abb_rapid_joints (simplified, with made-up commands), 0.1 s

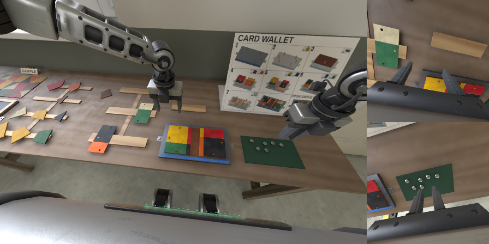R joints 72 78 -75 126 -95 90 -131, 338 -308 92, 0 0 -100, -2 -100 0, 21. L joints 110 22 -127 99 -73 60 64, 440 97 64, 0 0 -100, -2 -100 0, 76. Torso joints 331. Base. Head 5 54. Camera 113 7 435, 58 6 -81, 10 -100 0
T_ROB_R: MoveAbsJ [71.9,77.7,-75.4,126.2,-94.9,89.5,-131.0], v10, fine, tool0;
T_ROB_R: g_MoveTo 21.3;
T_ROB_L: MoveAbsJ [110.4,22.2,-126.8,98.6,-73.3,59.8,64.3], v10, fine, tool0;
T_ROB_L: g_MoveTo 76.0;
Set_torso [331.3];
Set_base [0.0,0.0,0.0];
Set_head [5.5,54.0];

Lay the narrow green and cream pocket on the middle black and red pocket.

T_ROB_R: MoveAbsJ [72.0,77.7,-75.4,126.2,-94.8,89.7,-130.9], v10, fine, tool0;
T_ROB_L: MoveAbsJ [109.2,29.7,-126.3,96.7,-74.9,62.6,56.8], v400, fine, tool0;
Set_torso [330.3];
Set_base [0.0,-0.1,0.0];
Set_head [5.3,53.9];
